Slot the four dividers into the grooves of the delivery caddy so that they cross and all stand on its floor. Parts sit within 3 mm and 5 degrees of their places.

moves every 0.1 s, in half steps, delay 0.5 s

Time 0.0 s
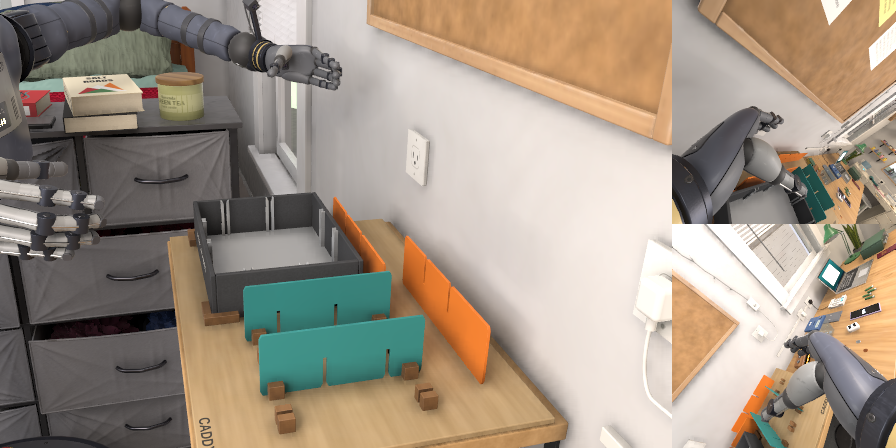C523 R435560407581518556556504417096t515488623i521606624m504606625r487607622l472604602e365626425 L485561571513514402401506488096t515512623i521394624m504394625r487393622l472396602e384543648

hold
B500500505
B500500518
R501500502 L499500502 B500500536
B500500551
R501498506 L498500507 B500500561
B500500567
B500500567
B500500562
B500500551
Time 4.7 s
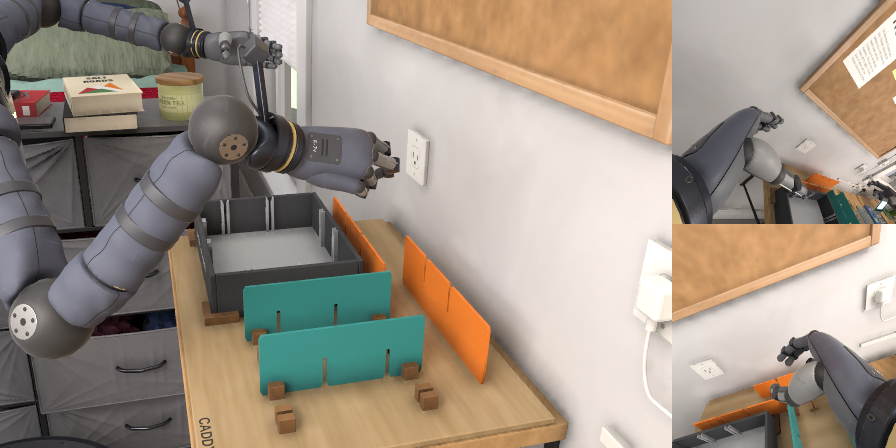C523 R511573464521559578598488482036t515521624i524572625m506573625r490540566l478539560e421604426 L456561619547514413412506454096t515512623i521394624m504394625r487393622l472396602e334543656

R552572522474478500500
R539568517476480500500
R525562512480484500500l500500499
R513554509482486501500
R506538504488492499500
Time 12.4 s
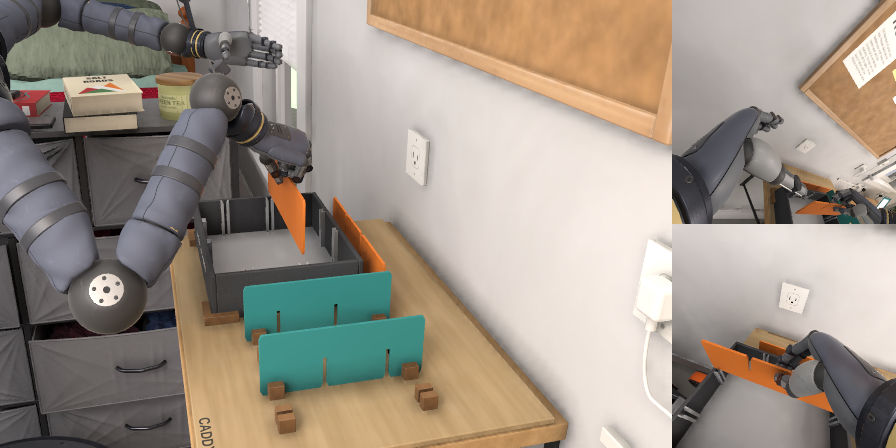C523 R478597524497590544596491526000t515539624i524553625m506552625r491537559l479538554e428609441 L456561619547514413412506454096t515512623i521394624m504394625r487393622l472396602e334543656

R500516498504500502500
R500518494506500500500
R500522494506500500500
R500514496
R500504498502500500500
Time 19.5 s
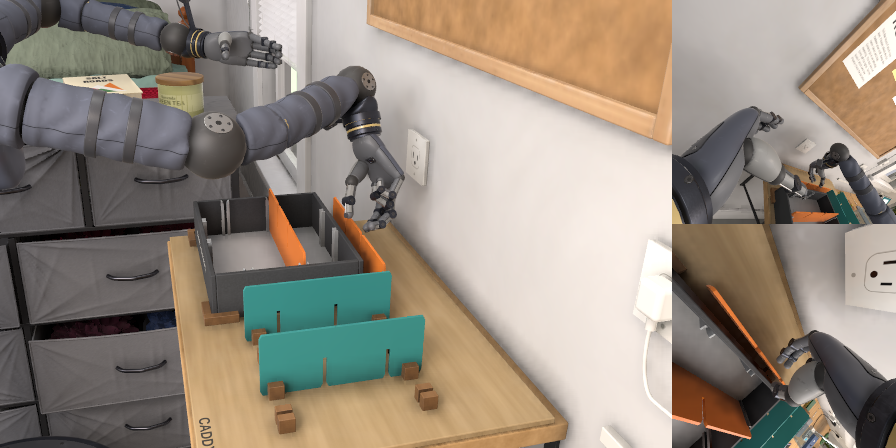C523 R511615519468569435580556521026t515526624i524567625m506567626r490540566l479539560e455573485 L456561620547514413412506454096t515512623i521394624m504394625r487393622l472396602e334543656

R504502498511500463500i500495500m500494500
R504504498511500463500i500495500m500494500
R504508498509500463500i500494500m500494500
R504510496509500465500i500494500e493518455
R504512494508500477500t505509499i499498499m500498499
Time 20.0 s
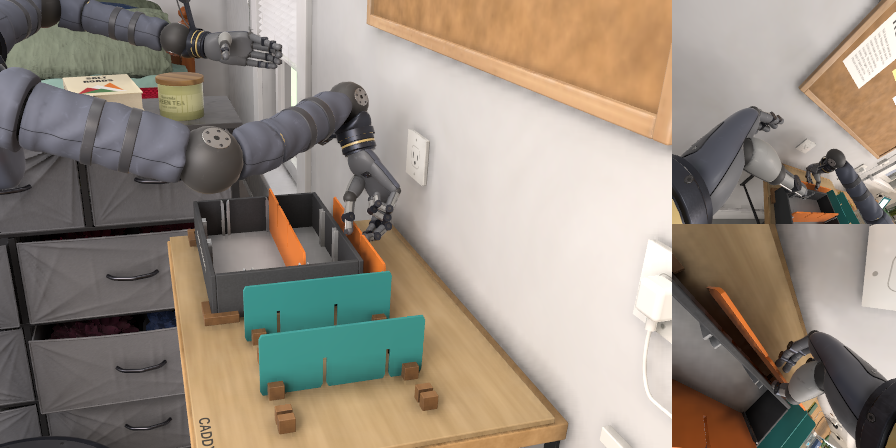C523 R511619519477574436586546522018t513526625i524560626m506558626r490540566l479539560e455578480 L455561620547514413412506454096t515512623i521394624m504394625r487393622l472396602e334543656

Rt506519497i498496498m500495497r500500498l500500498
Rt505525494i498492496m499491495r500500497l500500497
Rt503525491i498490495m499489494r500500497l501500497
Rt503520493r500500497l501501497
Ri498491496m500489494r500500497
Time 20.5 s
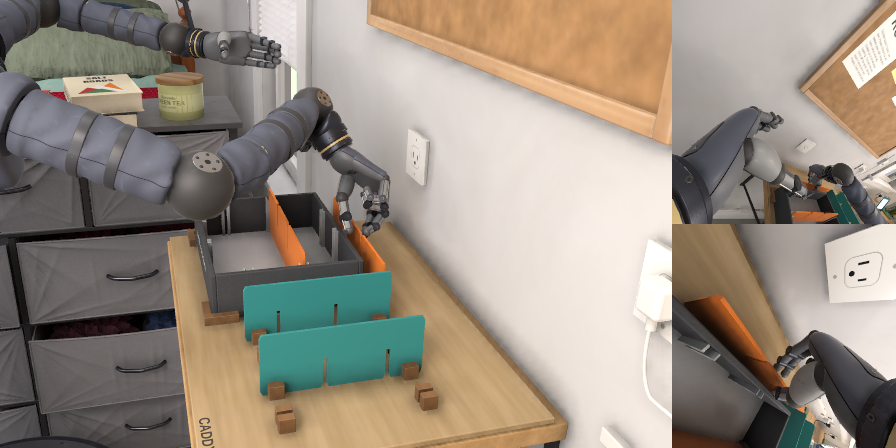C523 R512618520501582443595517525013t512523624i524552626m506551625r490540566l479539560e453583470 L455561620547514413412507454096t515512623i521394624m504394625r487393622l472396602e334543656

Rr500498497l501499498
Rt502520492r500498497l501498499
hold
hold
hold
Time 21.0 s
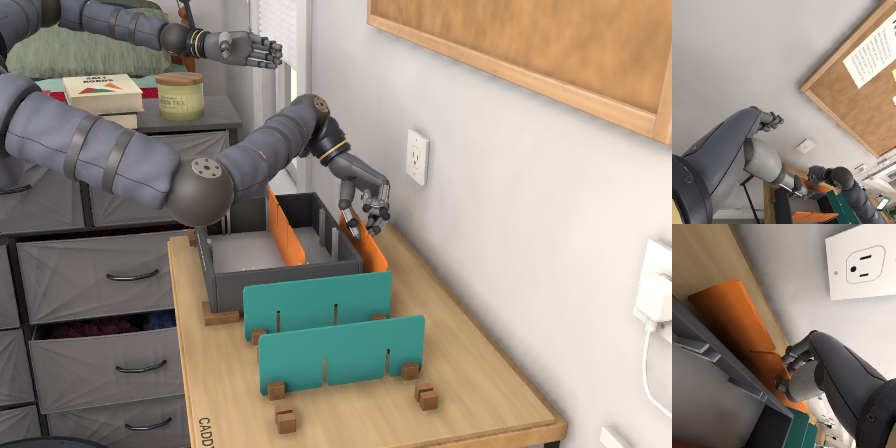C523 R512619519502582443595516525000t515535623i523549624m503547624r490540562l479540555e453583469 L455561620547514413412506454096t515512623i521394624m504394625r487393622l472396602e334543656

hold
hold
hold
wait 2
R500466500
R500432500
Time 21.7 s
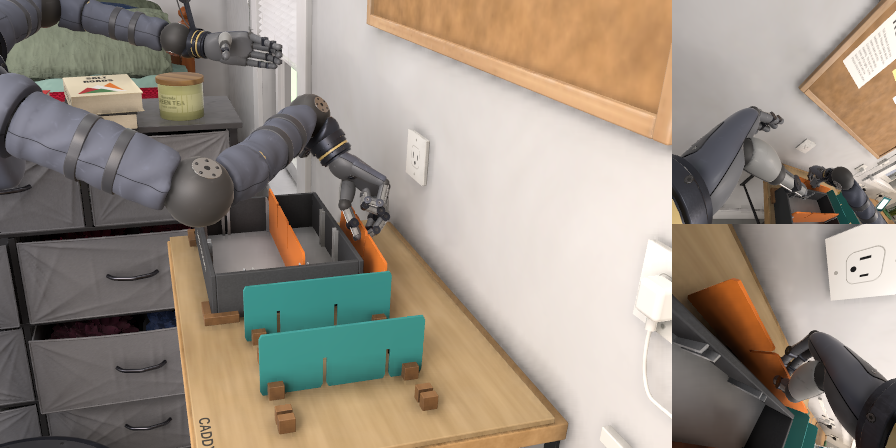C523 R513620519502582443595516525000t516535623i524549624m504547624r491538559l480538554e453583469 L456561620547514413412506454096t515512623i521394624m504394625r487393622l472396602e334543656

R500408500
R496400500
R488398499500502498500
R474408500500500496500
R448432500500500494500e507470484
R422456500501500492500e511438459
R404474499503500490500e512404447
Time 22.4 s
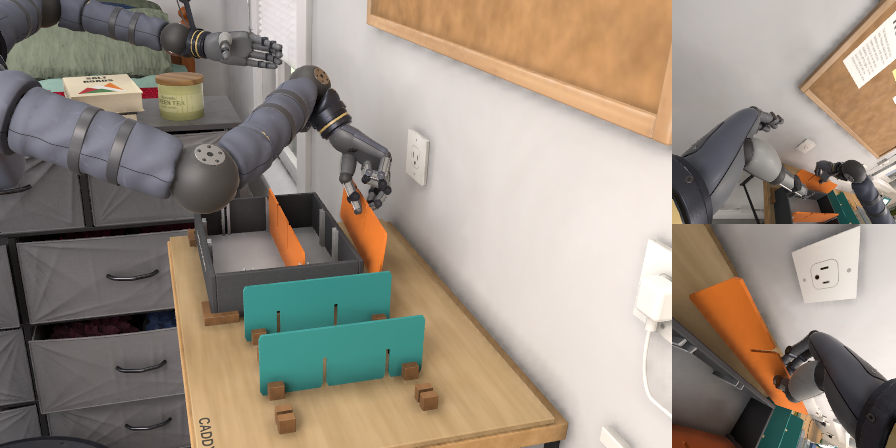C523 R512602519502582443596515525000t516535623i524549624m504547624r491538559l480538554e456576470 L455561620547514413412506454096t515512623i521394624m504394625r487393622l472396602e334543656

R396484496503502490500e507390454
R392494496503502492500e500398472
R392500496502502494500e497408490
R392508498502500494500e494414506
R394516498503500492500e492424521
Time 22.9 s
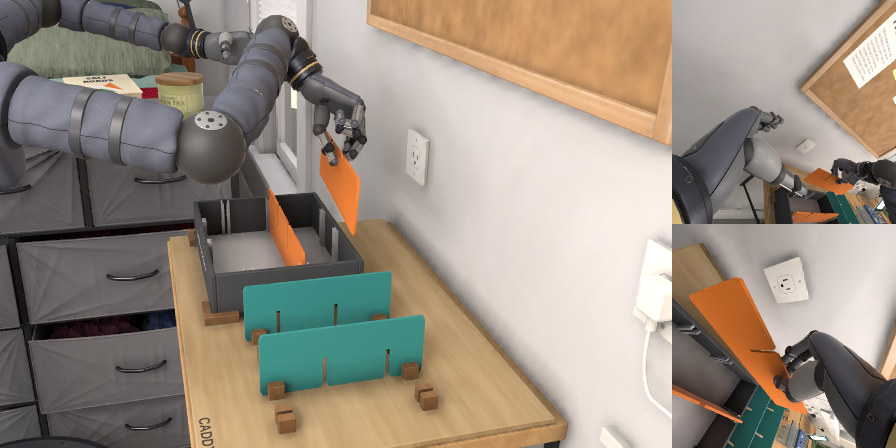C523 R497585520508583445596508526000t516535623i524549624m504547624r491538559l480538554e459561463 L456561620547514413412506454096t515512623i521394624m504394625r487393622l472396602e334543656

R408526499503502492500e493442536
R426538498502502494500e497466540
R454548501502500496500e499484534
R482550501e500494524
R496534500e499496514
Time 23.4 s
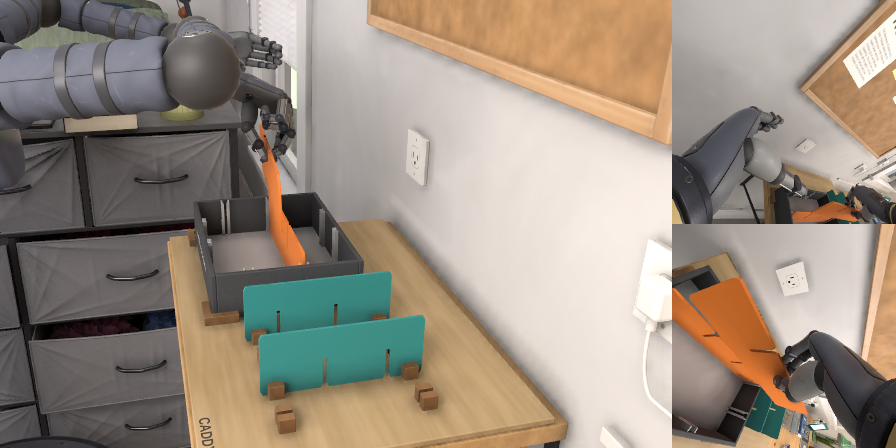C523 R471586519515583446596500526000t516535623i524549624m504547624r491538559l480538554e458541459 L455561620547514413412506454096t515512623i521394624m504394625r487393622l472396602e334543656

hold
hold
hold
R504502498502496506500e497494490
R508504499501490510500e496486478
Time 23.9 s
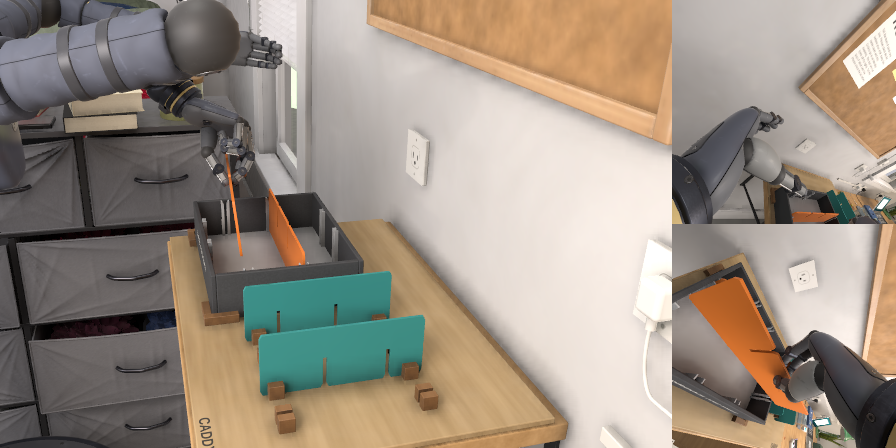C523 R458597519519583448596494526000t516535623i524549624m504547624r491538559l480538554e457532468 L456561620547514413412506454096t515512623i521394624m504394625r487393622l472396602e334543656

R508504497503488512500e494484469
R506506496503490512500e494486471
R502514496503494508500
R500520498
R500520498
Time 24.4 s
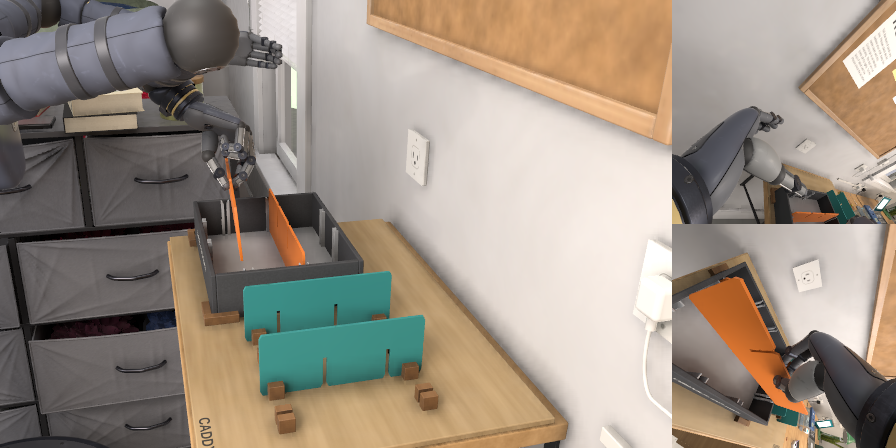C523 R458597519517584449596498529000t516535623i524549624m504547624r491538559l480538554e457531466 L456561620547514413412506454096t515512623i521394624m504394625r487393622l472396602e334543656

R502514496
R500514498496500500500
R498516502494500498500
R500520506494500498500
R500522506494500498500
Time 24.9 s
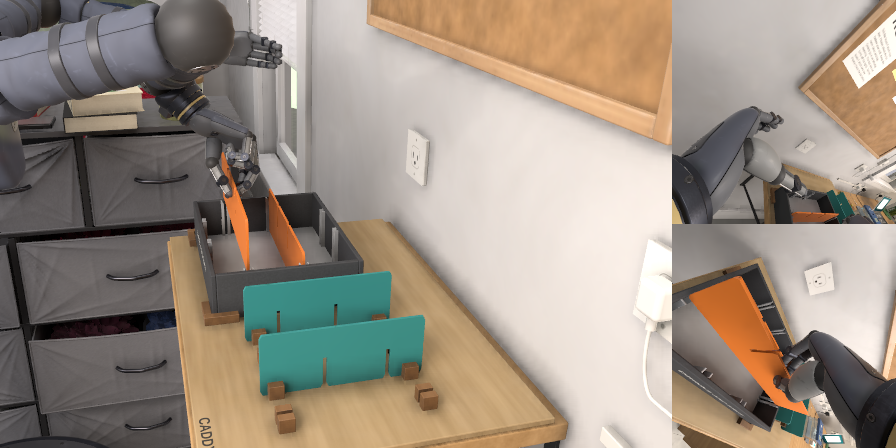C523 R459601518515586451594503534000t516535623i524549624m504547624r491538559l480538554e456531462 L456561620547514413412506454096t515512623i521394624m504394625r487393622l472396602e334543656

R498514504
hold
hold
hold
hold
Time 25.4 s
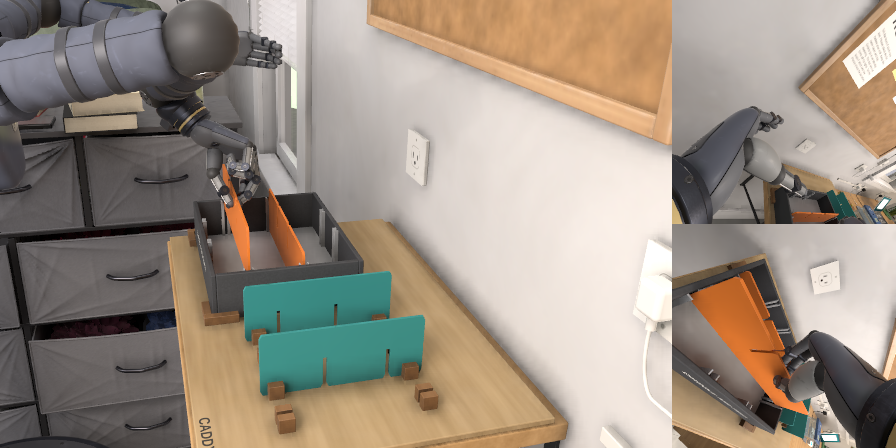C523 R459606519516584447594503534000t516535623i524549624m504547624r491538559l480538554e458534467 L456561620547514413412506454096t515512623i521394624m504394625r487393622l472396602e334543656

R502520500500500502500
R502540498e503518510
R500546498
R500540500
R500530502
R498520500
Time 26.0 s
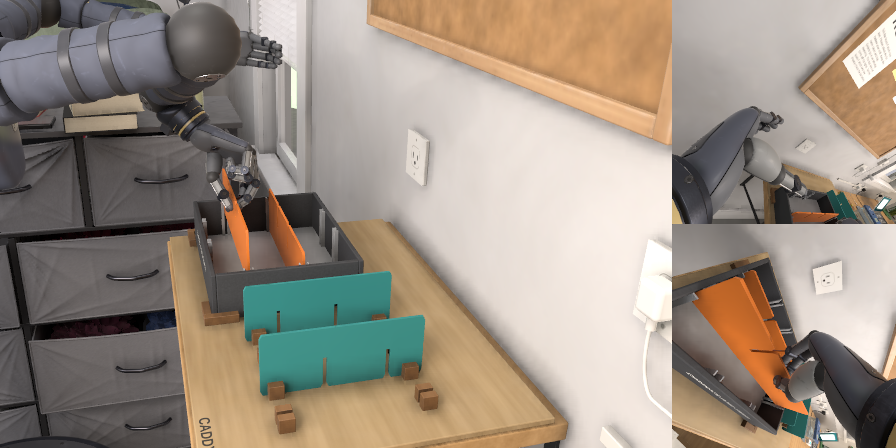C523 R459607519516583447594503534000t516535623i524549624m504547624r491538559l480538554e458535468 L455561620547514413412506454096t515512623i521394624m504394625r487393622l472396602e334543656

R498510498
hold
hold
Rt501510497i498495498m501495497l500499500
Rt499500500i500499500m500499500l500500501
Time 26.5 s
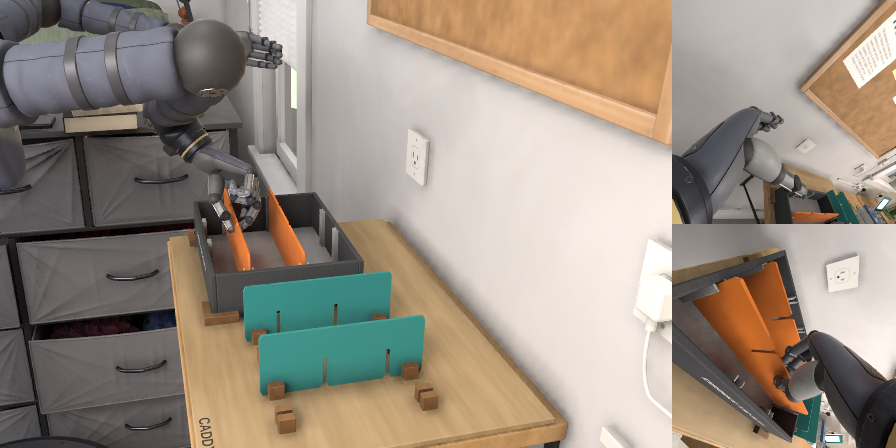C523 R459617519515583447594504534000t516535623i524549624m504547624r491538559l480538554e459540470 L456561620547514413412506454096t515512623i521394624m504394625r487393622l472396602e334543656

Rt500499500i500501500m500501500l500501500
Rt500498500i500503500m499503500l500501500
Rt500497500i500503500m499504500
R500500500t500492500i501513500m499512500r500500502l500500501
Rt500484501i501518502m500523502l500500503
Rt500478501i501525501m501524501r500501505
Rt500475501i500526501m502523501r500501503l500501503
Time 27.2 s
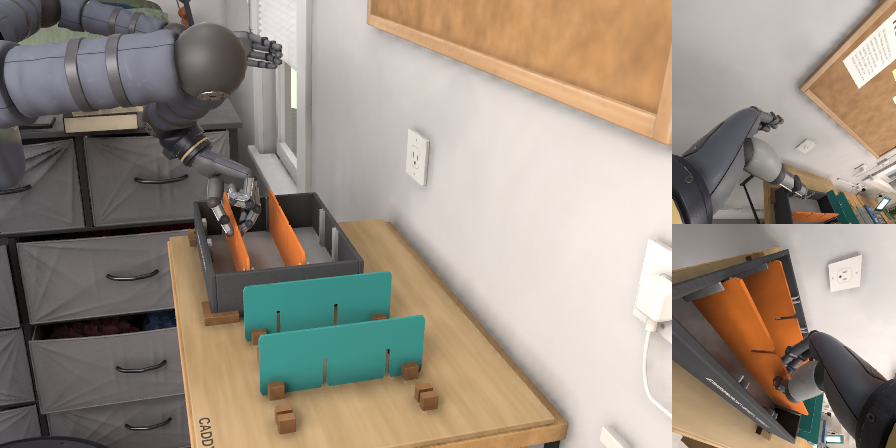C523 R459618519516583447594504534002t515533623i524550624m504549624r491538559l479538554e459540470 L455561620547514413412506454096t515512623i521394624m504394625r487393622l472396602e334543656

Rt500477500i499526500m502523500l500501503
Rt500483499i499527498m502526500r500501501l501500502
Ri499518498m501520499r500501501
Rt500488497m501513499r500501501
Rt500488497r499500502
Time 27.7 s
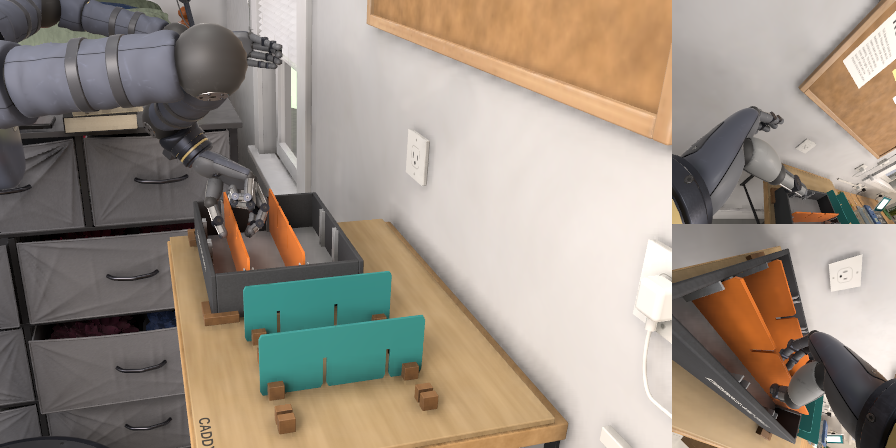C523 R459618519515583447594504534046t515513625i525574626m504574626r491538563l479539557e459540470 L455561620547514413412506454096t515512623i521394624m504394625r487393622l472396602e334543656

Rm500502500r499500502
Rt500497499i500494501m500496500
Rt500510500i500486501m500488500r500501500
R496498498t500511500i500486501m500488500
R498496500t500511500i500489500m500488500
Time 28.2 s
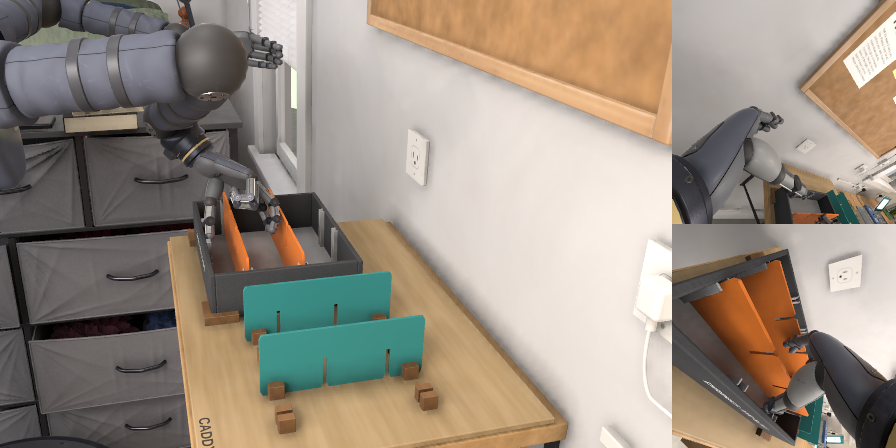C523 R459618519516583447594504534094t515497625i524606624m506605625r491540565l479539559e459540470 L456561620547514413412506454096t515512623i521394624m504394625r487393622l472396602e334543656

R500496500t500511500i500489500m500488500
R500496500t500513500i500489500m500488500
R500492500t500512500i500489500m500488500
R500468500t500509500i500489500m500488500
R500440498t500502500i500495500m500493500
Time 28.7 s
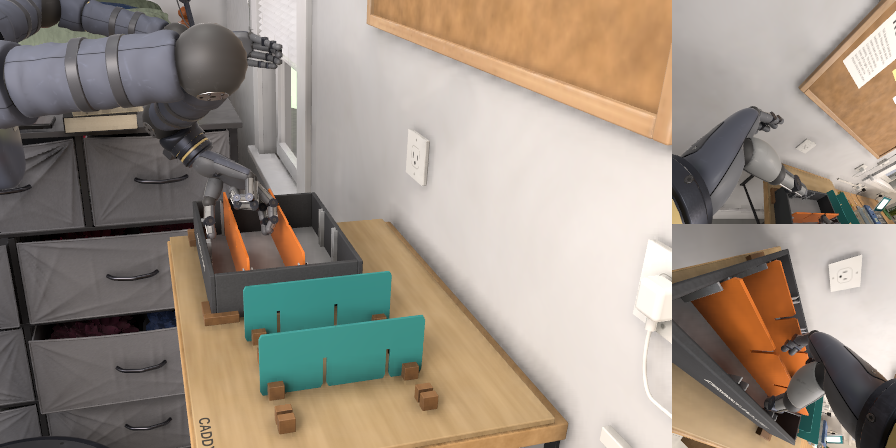C523 R459618519516583447594504534073t515505625i524591626m506594625r490540566l479539559e459540470 L455561620547514413412506454096t515512623i521394624m504394625r487393622l472396602e334543656

R509434485506508500500t500502500i500495500m500495500e489460465
R516444469512520503500t500502499m500499499
R525462456516528503500t500509498i499494499m500496499r500500498l500501499
R532476448518530503500t500501500i500499500m500498500r500500501l500500501
R534484444520530502500t500498501i500501500m500499501r500500501l500500501
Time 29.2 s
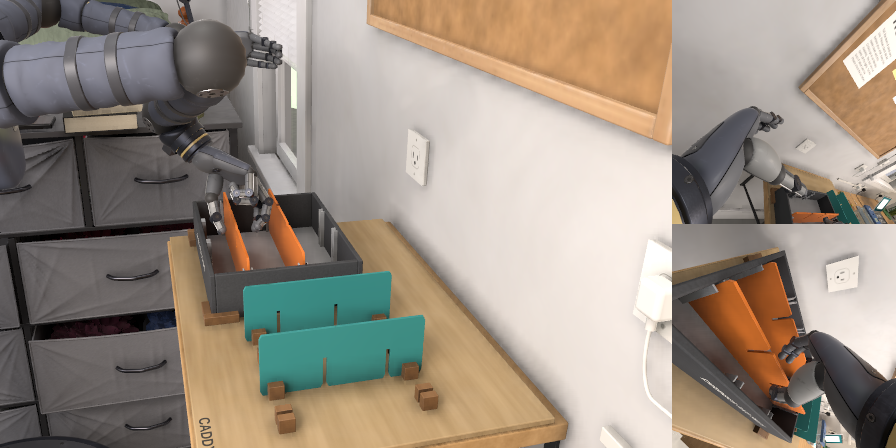C523 R459613519515583447594504534039t515521625i524574626m506575625r490540566l479539559e458536468 L456561620547514413412506454096t515512623i521394624m504394625r487393622l472396602e334543656

R532488442520530500500
R530492442520532498500t500498500e473504426
R530492442518532497500e471504428
R532492442518530495500
R532494442519530493500
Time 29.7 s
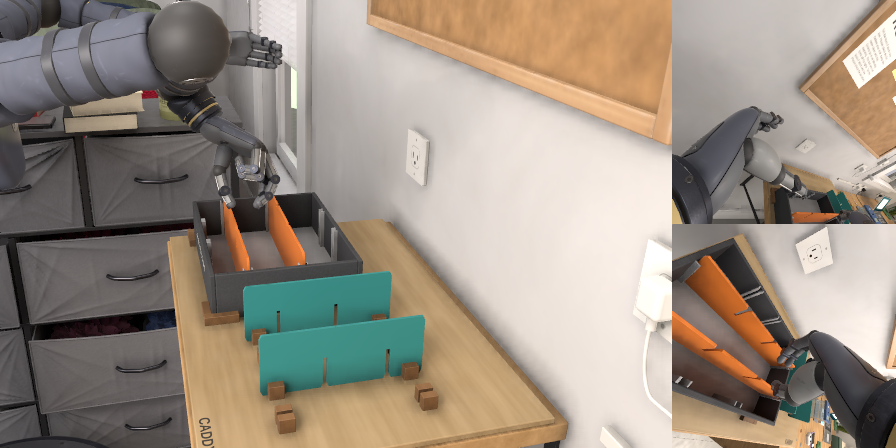C523 R465601509503590457599503514030t515525624i523570625m506571625r490540566l479539559e454533448 L456561619547514413412506454096t515512623i521394624m504394625r487393622l472396602e334543656

R530494442519532493500
R530494442519532493500
R530496442517530491500
R528498442517530491500
R528498442517530489500
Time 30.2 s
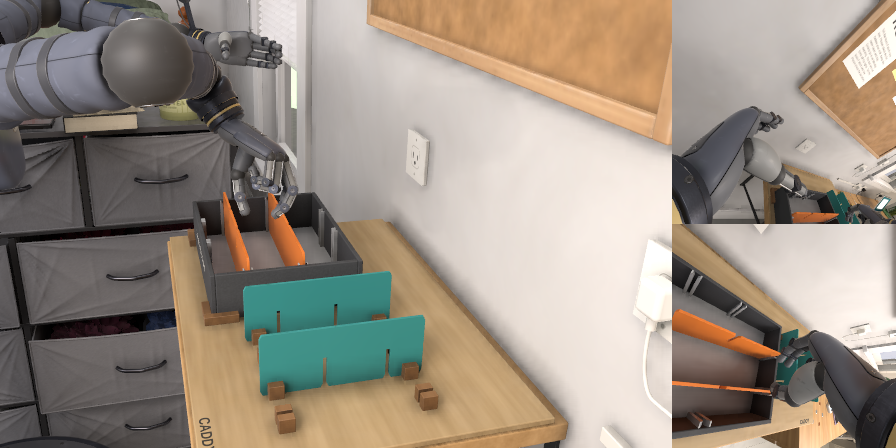C523 R473600494496597475599501486034t515522624i524571625m506571626r490540566l479539560e446536429 L455561620547514413412506454096t515512623i521394624m504394625r487393622l472396602e334543656

R530500442515532489500
R528500442515532487500e465510463
R528500444515530487500
R528500444513530485500
R528504444511530485500
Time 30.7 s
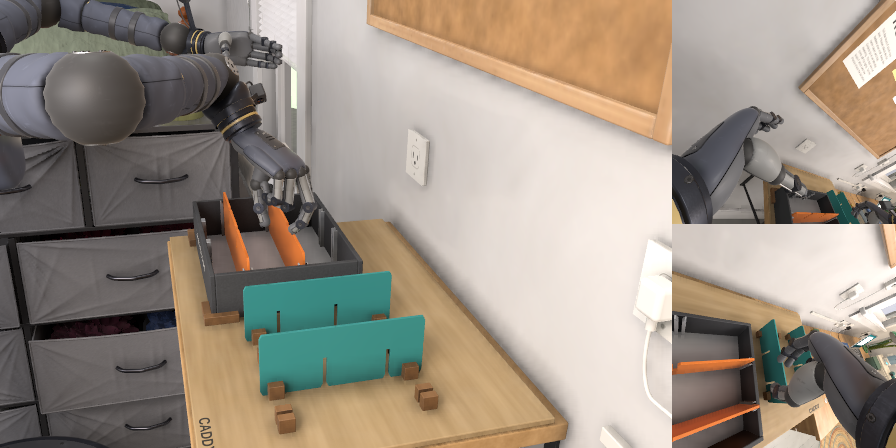C523 R481599479498600493590499457034t515522624i524571625m506571626r490540566l479539560e436542414 L455561620547514413412506454096t515512623i521394624m504394625r487393622l472396602e334543656

R528506446511530485500
R528506444511532483500
R526506444511532483500
R526508446509530483500
R526510448507530483500
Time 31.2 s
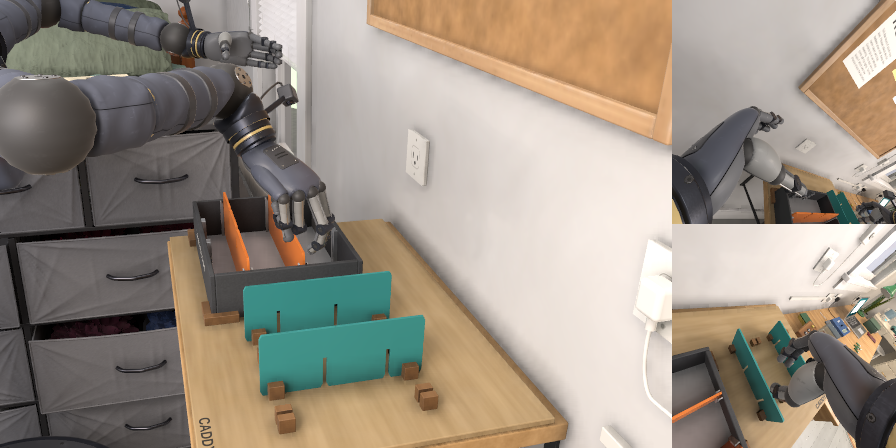C523 R490599464510599505574496433034t515522624i524571625m506571626r490540566l479539560e428546406 L455561619547514413412506454096t515512623i521394624m504394625r487393622l472396602e334543656

R526512448507530483500
R524516454505528482500
R519520461503526484500
R514522473503522486500
R509524483501516488500
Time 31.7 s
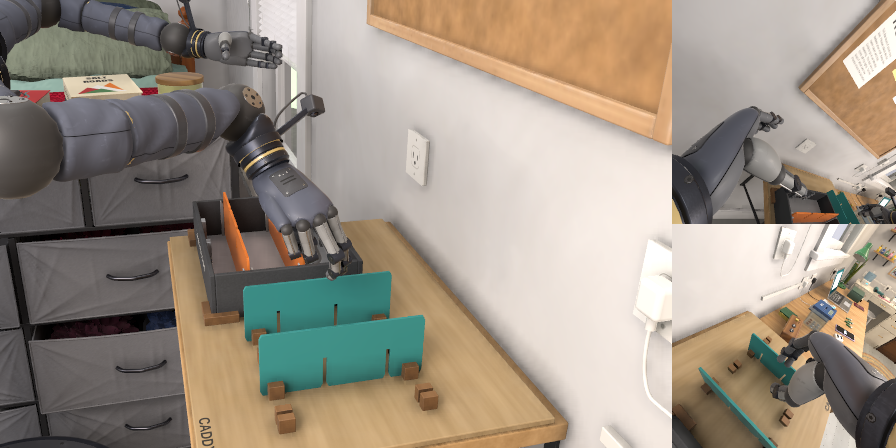C523 R498601449528596510551494414034t515522624i524571625m506571626r490540566l479539560e422550402 L455561619547514413412506454096t515512623i521394624m504394625r487393622l472396602e334543656

R505516492500510494500
R500506498
hold
hold
hold
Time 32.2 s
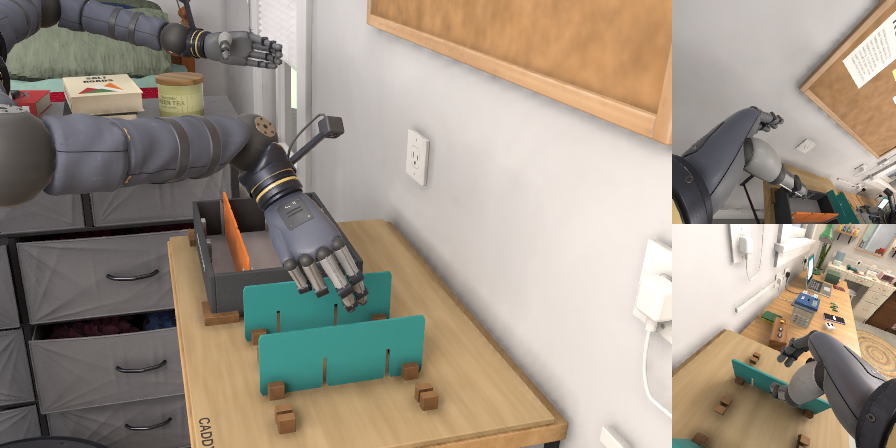C523 R504605439543590506528493404034t515522624i524571625m506571626r490540566l479539560e422551402 L456561619547514413412506454096t515512623i521394624m504394625r487393622l472396602e334543656

R500520500t500503500i500496500m500496500
R500540500t500505500i500495500m500495500
R500546500t500505500i500495500m500494500
R500542498t500504500i500495500m500494500e510500505
R498530500t500504500i500495500m500494500e508498505
R500518500t500504500i500495500m500494500e506498502
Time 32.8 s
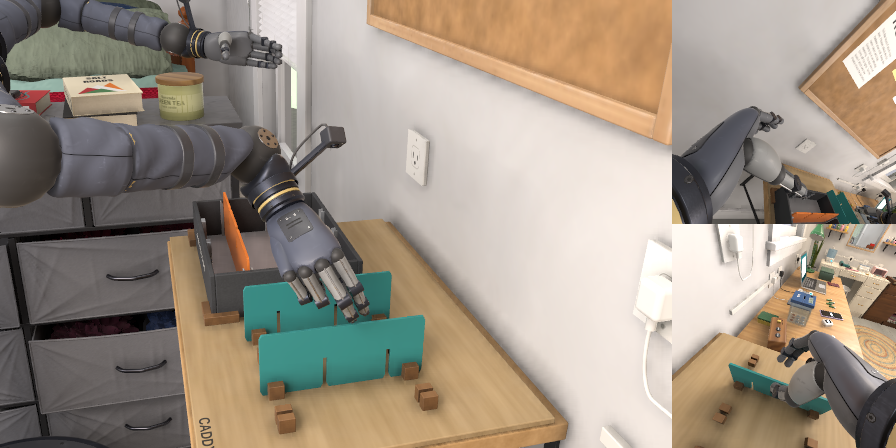C523 R504607438545589505525492404034t515522624i524571625m506571626r490540566l479539560e423551403 L455561619547514413412506454096t515512623i521394624m504394625r487393622l472396602e334543656

Rt500504500i500494500m500494500e502500500
Rt500504500i500494500m500494500
Rt500504500i500494500m500494500
R498500500t500504500i500494500m500494500
Rt499505500i500494500
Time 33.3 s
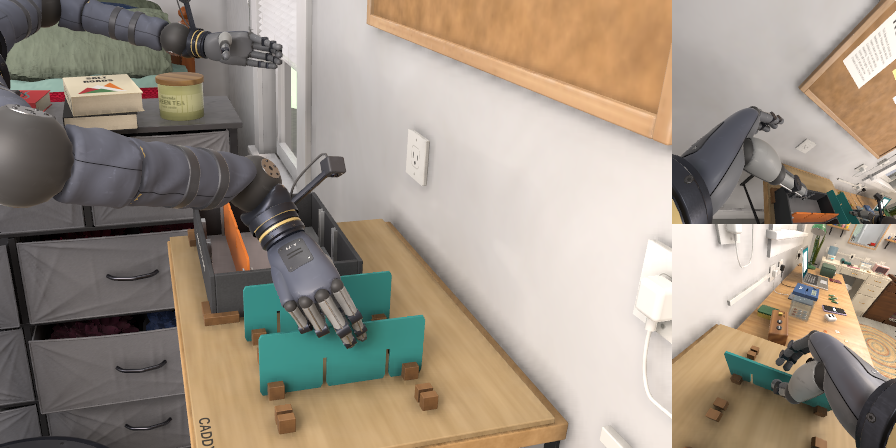C523 R504617438545589505525492404018t515529624i524563626m506562626r490540566l479539560e425551404 L456561619547514413412506454096t515512623i521394624m504394625r487393622l472396602e334543656

Rt499505500m500497499
Rt500504498i499497498m500497498
Rt501513495i498493497m499492496r500500497l500500498
Rt503522491i497489495m499489494l501500497
Rt503525489i497488494m499488493r500500497
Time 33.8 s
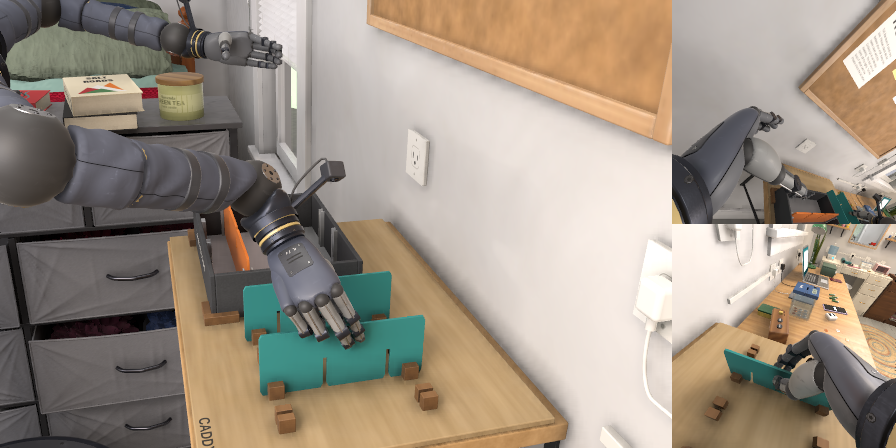C523 R504618438545589505525492404003t516535624i524554626m506553626r490540566l479539560e425551404 L455561619547514413412506454096t515512623i521394624m504394625r487393622l472396602e334543656

Ri497488495r500500497l501501497
Rm497488493r500500497
Rr500498497l501499498
Rr500498497
Rt503524490
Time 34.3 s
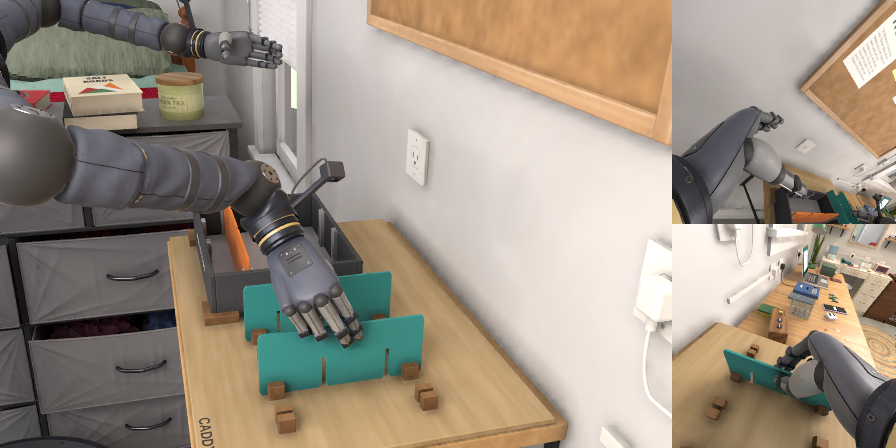C523 R504618438545589505525493404000t515537624i524551625m507551625r490540564l479539558e425551404 L456561619547514413412506454096t515512623i521394624m504394625r487393622l472396602e334543656

Rm502487493
hold
Ri496488494
hold
hold
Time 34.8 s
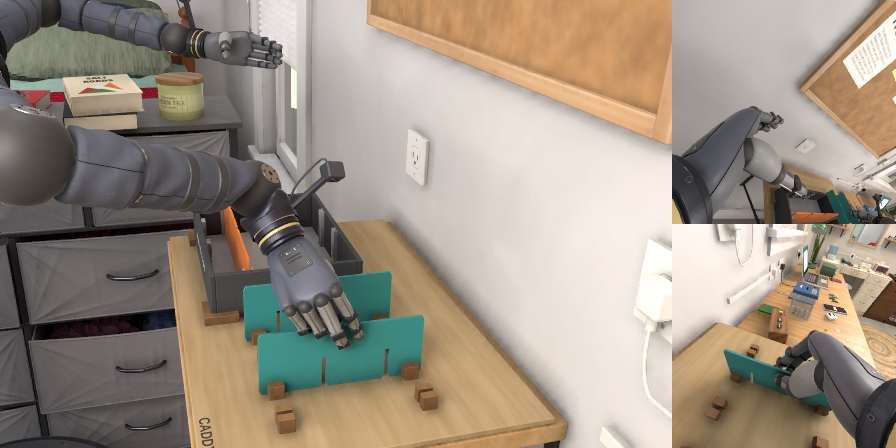C523 R504618438545589505525492404000t515538624i524551625m503551625r490538560l480539554e425551404 L456561619547514413412506454096t515512623i521394624m504394625r487393622l472396602e334543656

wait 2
R500464500
R500428500
R500404500
R498398502500498500500
R498406506500490500500
